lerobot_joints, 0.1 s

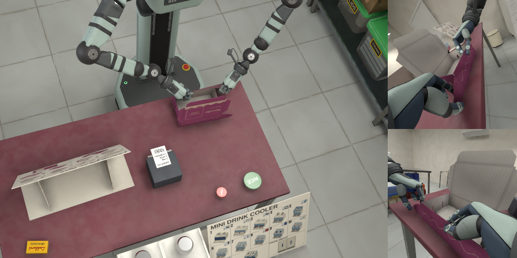R joints 63 49 62 116 -18 23 -68, 402 -29 49, -4 68 -73, 97 20 13, 0, tips 13 35 104, 17 45 105, 2 41 104, -10 37 101. L joints 87 50 39 109 -11 3 -93, 413 120 26, -3 -31 -95, -64 73 -22, 11, tips 12 -23 105, 13 -57 105, 6 -37 63, -9 -34 55. Torso joints 788. Base. Camera 1336 -567 1876, -37 24 -90, 35 93 11
{"right_j1.pos": 62.9, "right_j2.pos": 48.8, "right_j3.pos": 62.3, "right_j4.pos": 115.8, "right_j5.pos": -17.6, "right_j6.pos": 23.5, "right_j7.pos": -67.9, "right_grip.pos": 0, "right_thumb_x.pos": 12.5, "right_thumb_y.pos": 35.5, "right_thumb_z.pos": 103.8, "right_index_x.pos": 17.1, "right_index_y.pos": 44.7, "right_index_z.pos": 104.8, "right_middle_x.pos": 1.7, "right_middle_y.pos": 40.8, "right_middle_z.pos": 104.2, "right_ring_x.pos": -9.9, "right_ring_y.pos": 37.5, "right_ring_z.pos": 101.2, "left_j1.pos": 87.5, "left_j2.pos": 50.0, "left_j3.pos": 38.7, "left_j4.pos": 109.3, "left_j5.pos": -11.4, "left_j6.pos": 2.9, "left_j7.pos": -93.3, "left_grip.pos": 14, "left_thumb_x.pos": 12.3, "left_thumb_y.pos": -23.0, "left_thumb_z.pos": 104.7, "left_index_x.pos": 12.6, "left_index_y.pos": -57.1, "left_index_z.pos": 105.1, "left_middle_x.pos": 5.6, "left_middle_y.pos": -36.5, "left_middle_z.pos": 62.7, "left_ring_x.pos": -8.7, "left_ring_y.pos": -33.9, "left_ring_z.pos": 55.5, "t1.pos": 787.8, "forward.pos": 0.0, "left.pos": 0.0, "turn_left.pos": 0.0}

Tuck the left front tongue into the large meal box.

{"right_j1.pos": 62.9, "right_j2.pos": 48.7, "right_j3.pos": 62.2, "right_j4.pos": 115.5, "right_j5.pos": -17.2, "right_j6.pos": 23.3, "right_j7.pos": -67.7, "right_grip.pos": 1, "right_thumb_x.pos": 9.9, "right_thumb_y.pos": 68.7, "right_thumb_z.pos": 82.8, "right_index_x.pos": 16.2, "right_index_y.pos": 19.9, "right_index_z.pos": 89.1, "right_middle_x.pos": 4.7, "right_middle_y.pos": 31.9, "right_middle_z.pos": 99.1, "right_ring_x.pos": -9.3, "right_ring_y.pos": 34.7, "right_ring_z.pos": 99.5, "left_j1.pos": 87.9, "left_j2.pos": 49.8, "left_j3.pos": 38.1, "left_j4.pos": 108.1, "left_j5.pos": -11.8, "left_j6.pos": 0.1, "left_j7.pos": -95.6, "left_grip.pos": 6, "left_thumb_x.pos": 12.3, "left_thumb_y.pos": -28.0, "left_thumb_z.pos": 104.7, "left_index_x.pos": 12.6, "left_index_y.pos": -53.1, "left_index_z.pos": 105.1, "left_middle_x.pos": 5.5, "left_middle_y.pos": -36.5, "left_middle_z.pos": 62.8, "left_ring_x.pos": -8.9, "left_ring_y.pos": -33.9, "left_ring_z.pos": 55.1, "t1.pos": 787.7, "forward.pos": 0.0, "left.pos": 0.1, "turn_left.pos": 0.0}
